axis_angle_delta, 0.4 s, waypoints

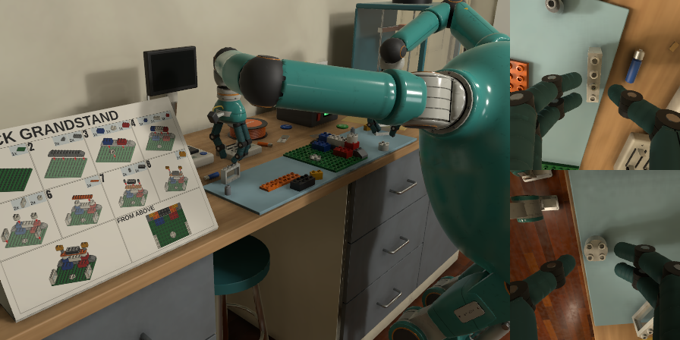R 363 -137 75, 0 0 -100, 100 -6 0, 39, tips 0 -29 146, 12 27 146, -12 28 147. L 529 349 80, 1 0 -100, 98 19 1, 25, tips 0 22 146, 12 -21 147, -12 -21 147. Base. Camera -319 1129 494, 65 -67 -37, -72 -70 0

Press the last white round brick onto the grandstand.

right position: -0.3 -0.7 -0.4; rotation: -0.61 0.58 -0.54 0.5; thumb: 0.0 0.0 -0.1; index: 0.0 -0.1 0.0; middle: 0.0 0.1 0.0
left position: 0.0 0.0 0.0; gripper: 2.6; thumb: 0.0 0.0 0.0; index: 0.0 0.0 0.0; middle: 0.0 0.0 0.0
base: 0.0 0.0 0.0
